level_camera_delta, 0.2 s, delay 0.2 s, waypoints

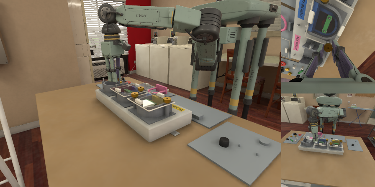R -115 164 675, 0 100 0, -54 0 -84, 24. Base. Camera 309, -1 34 94, 100 3 0

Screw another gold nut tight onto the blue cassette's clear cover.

R500505500500502500490 B500500500
